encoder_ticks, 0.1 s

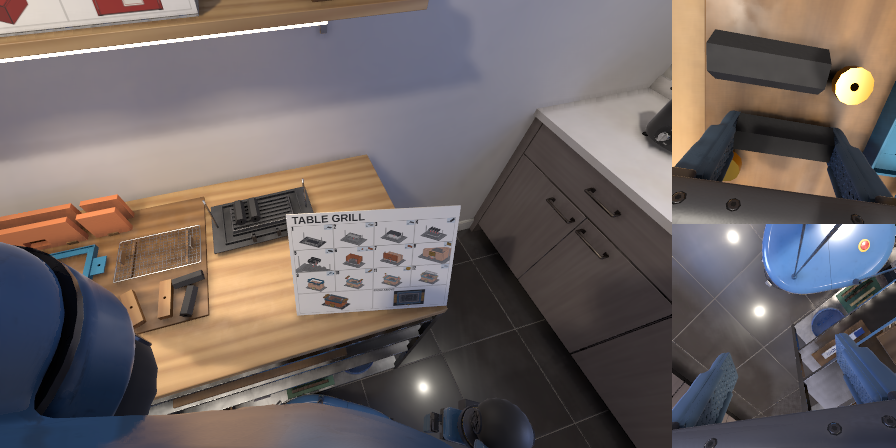R joints -1 -44 143 0 -99 1, 174 -213 930, 0 0 -100, 0 100 0, 94. L joints 79 35 54 0 -89 -139, 185 764 889, 0 1 -100, 87 50 1, 80. Torso joints 763. Base. Camera 101 17 1679, 57 14 -81, 24 -97 0
2038,1547,3676,2050,920,2057,94,2949,2450,2666,2050,1033,462,80,763,0,0,2048

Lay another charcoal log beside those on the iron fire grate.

2038,1547,3676,2050,920,2057,94,2949,2449,2674,2050,1025,462,75,763,0,0,2048
